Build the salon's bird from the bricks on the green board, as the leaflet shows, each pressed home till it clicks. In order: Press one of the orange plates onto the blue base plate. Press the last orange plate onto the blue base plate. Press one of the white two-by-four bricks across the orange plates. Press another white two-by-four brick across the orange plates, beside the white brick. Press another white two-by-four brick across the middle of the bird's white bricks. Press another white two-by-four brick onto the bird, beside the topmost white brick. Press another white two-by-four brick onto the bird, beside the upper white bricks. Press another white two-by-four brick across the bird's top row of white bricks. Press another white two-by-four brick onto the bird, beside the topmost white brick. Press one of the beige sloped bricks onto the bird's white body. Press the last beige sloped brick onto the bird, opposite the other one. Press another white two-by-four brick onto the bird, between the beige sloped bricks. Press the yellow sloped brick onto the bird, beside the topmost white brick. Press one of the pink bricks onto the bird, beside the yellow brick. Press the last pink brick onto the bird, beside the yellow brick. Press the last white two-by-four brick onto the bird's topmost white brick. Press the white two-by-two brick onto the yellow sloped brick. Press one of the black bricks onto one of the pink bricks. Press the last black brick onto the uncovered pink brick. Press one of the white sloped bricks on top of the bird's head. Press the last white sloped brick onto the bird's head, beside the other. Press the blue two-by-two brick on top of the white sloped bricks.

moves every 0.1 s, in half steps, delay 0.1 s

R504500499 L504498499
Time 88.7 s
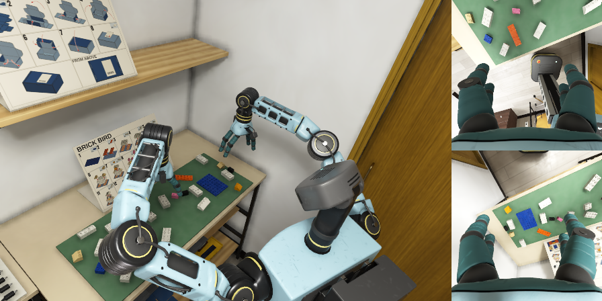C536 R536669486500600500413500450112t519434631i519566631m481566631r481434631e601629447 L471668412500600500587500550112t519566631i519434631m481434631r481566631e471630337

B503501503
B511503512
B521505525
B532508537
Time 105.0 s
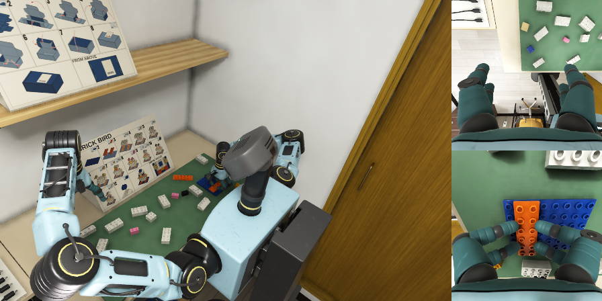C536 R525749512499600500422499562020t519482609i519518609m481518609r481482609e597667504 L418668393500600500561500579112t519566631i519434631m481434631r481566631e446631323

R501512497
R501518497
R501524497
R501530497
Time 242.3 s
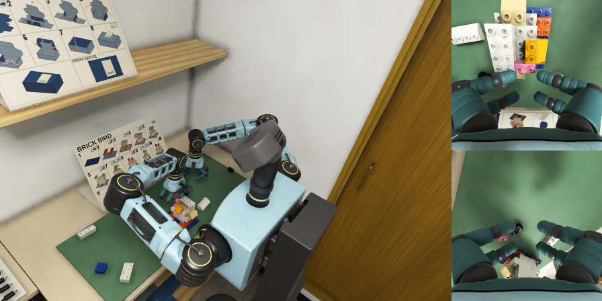C536 R492734504500600500600500499027t519478609i519521609m481522609r481478609e565659515 L478727464501600501440501420025t519520609i519479609m481481608r481519608e450653393

R442536429 L467488429500482500500r500501501e468480439
R441538427 L455498408500476500500e461482418
R445534432 L450506392497474499500e460486404
R455530444 L447512385497470499500
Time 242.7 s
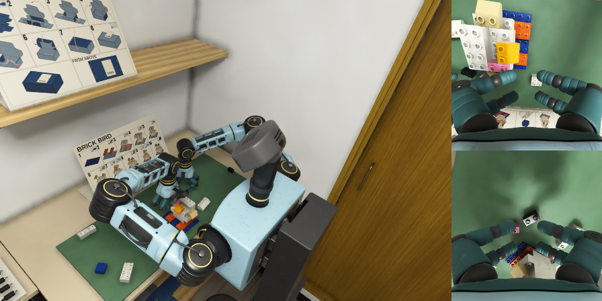C536 R482740492501600500600499498027t519478609i519521609m481522609r481478609e552662511 L470726450500600502451502413025t519521609i519479609m481480609r481520609e444650380

R465524453 L447516383498470501500
R476516468 L447520385498470501500
R485510480 L447522385498470501500e484508387
L447524385496470499500e492512386
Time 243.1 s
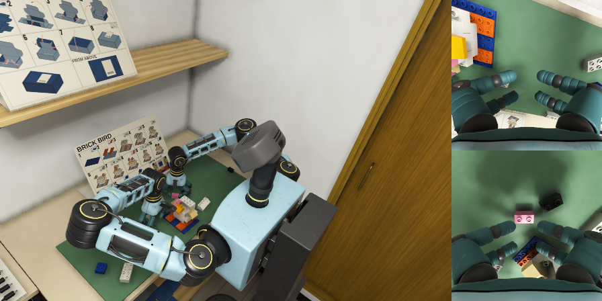C536 R477744485500600500600500498027t519478609i519521609m481522609r481478609e546664508 L461729430500600502467502405025t519521609i519479609m481480609r481520609e439650359

L447526385496470499500e500516384
R501498497 L448526387496470501500e508524383
L449526391498472501500e517536378
L452524398498474501500e524546386
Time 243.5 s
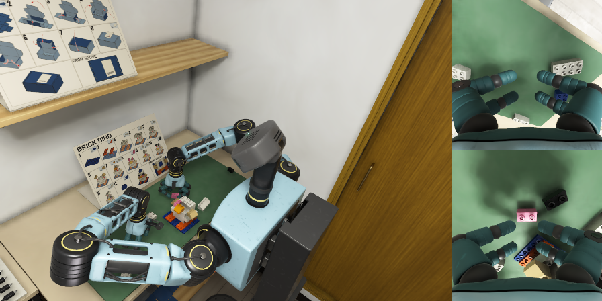C536 R476744485500600500600500498027t519478609i519521609m481522609r481478609e545664508 L451734410500600501485501401025t519521609i519479609m481480609r481520609e440654338

L458522409498476501500e529544401
L465520423496480501500e528540422
R503500501 L473516440496484501500e525532443
L481510458496488501500e517524464
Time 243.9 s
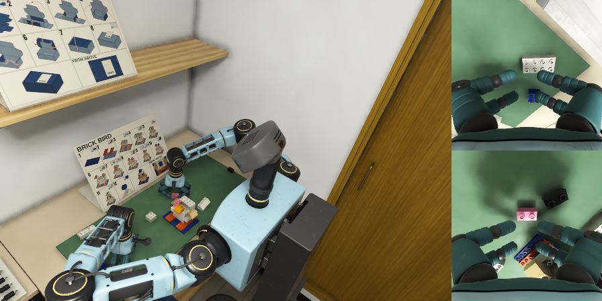C536 R476744485500600500600500498027t519478609i519521609m481522609r481478609e545664508 L445738396501600501498501400025t519521609i519479609m481480609r481520609e445662322

L488506472
L495504485498496501500
hold
hold
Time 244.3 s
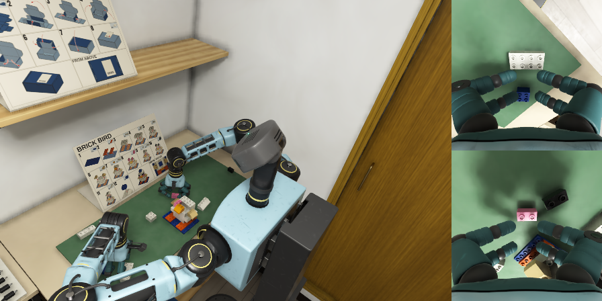C536 R476744485500600500600500498027t519478609i519521609m481522609r481478609e545664508 L443739392500600500501500400025t519521609i519479609m481480609r481520609e447664318

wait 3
L503498501
R503500503 L503498503
hold
hold
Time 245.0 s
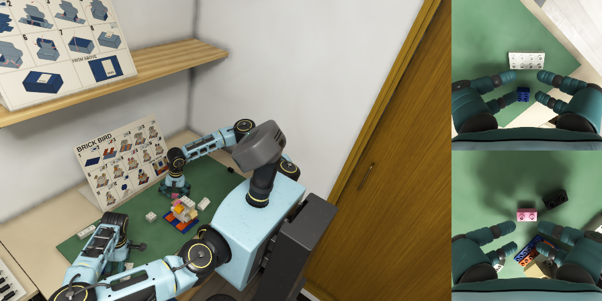C536 R476744485500600500600500499027t519478609i519521609m481522609r481478609e545664508 L443739393500600500501500400025t519521609i519479609m481480609r481520609e447663319

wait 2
Lt500502503i500498503m500498503r500502503
Lt500511513i500489513m500489513r500511513
Lt500526520i500473521m500472521r500528521
Lt500535518i500462519m500462519r500538519
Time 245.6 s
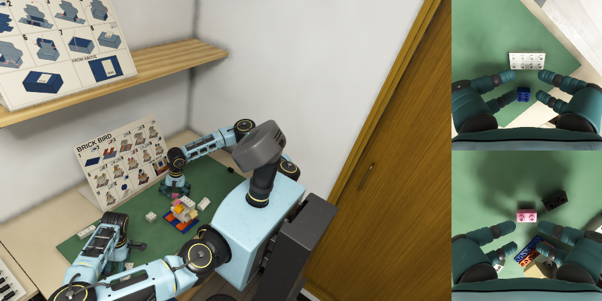C536 R476744485500600500600500498027t519478609i519521609m481522609r481478609e545664508 L443739393500600500501500400039t519528618i519473617m481473617r481527617e446663319

Lt500532509i500467510m500467510r500533510
Li500482503m500482503r500518503
Lt500508499i500490499m500490499r500510499
Li500496499
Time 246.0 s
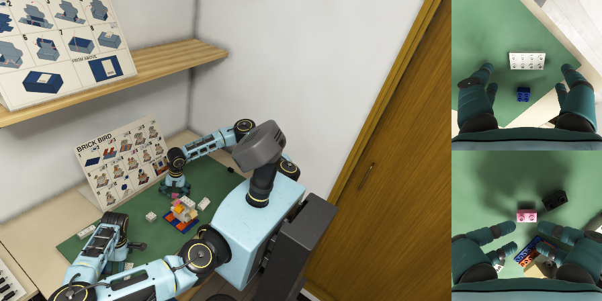C536 R476744485500600500600500498027t519478609i519521609m481522609r481478609e545664508 L443739393500600500501500400111t519564632i519437632m481438632r481563632e446663319

hold
R502502499 Lm500499500
R502510499
R504516499
R504518499
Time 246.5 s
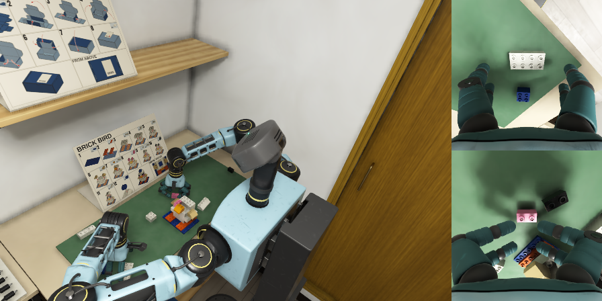C536 R476745485500600500600500498027t519478609i519521609m481522609r481478609e545665508 L443739393500600500501500400112t519566631i519434631m481434631r481566631e446663319

R504516499t500511500i500490500m500489500r500511500
R502510499t500502499i500498499m500498499r500502499
Rt500503500i500497500m500497500r500503500
Rt500505500i500496500m500496500r500505500
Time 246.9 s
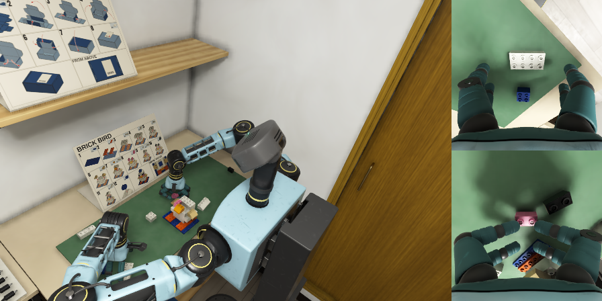C536 R476748485500600500600500498018t518483609i519517608m481517608r481482609e545666508 L443739393500600500501500400112t519566631i519434631m481434631r481566631e446663319

R502500499t500505501i500496501m500496501r500504501
Rt500504500i500496500m500496500r500505500
Rt500501499i500498499m500500499r500500499
Rt500503497i500496497m500498498r500502498
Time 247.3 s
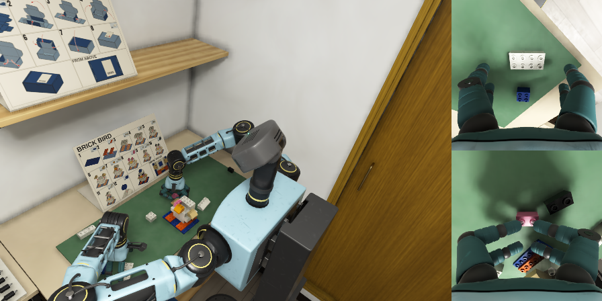C536 R476748485500600500600500498015t519486609i519516609m481513608r481487608e545666508 L443739393500600500501500400112t519566631i519434631m481434631r481566631e446663319

hold
Ri500495497r500502499
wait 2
R502494499
R502484499
R502468499
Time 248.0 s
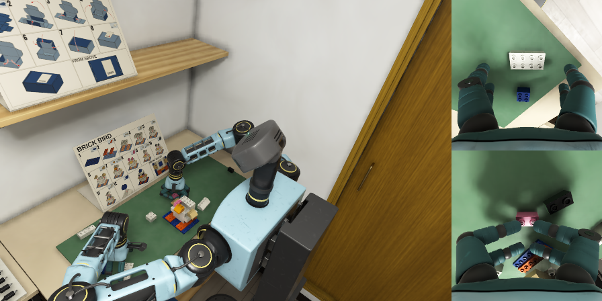C536 R476747485500600500600500498015t519486609i519516609m481512607r481489607e545665508 L443739393500600500501500400112t519566631i519434631m481434631r481566631e446663319

R503450501
R506434498500498500500
R507420491500492500500
R514418480500484500500
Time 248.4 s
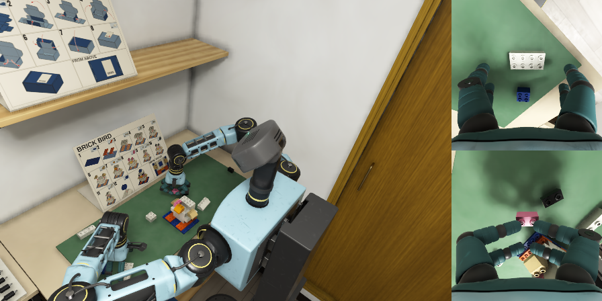C536 R477737485500600500600500500015t519486609i519516609m481512607r481489607e547661509 L443739393500600500501500400112t519566631i519434631m481434631r481566631e446663319

R520424467500476500500
R525436457500466500500
R531448449499460498500
R535458443499454498500e505472496
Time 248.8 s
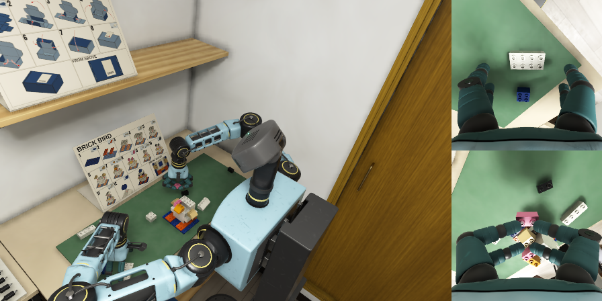C536 R480725478499600500598500518015t519486609i519516609m481512607r481489607e549656509 L443739393500600500501500400112t519566631i519434631m481434631r481566631e446663319

R537468441499454498500e503478497
R536476439500452500500
R536484439500454500500
R537490441500452500500
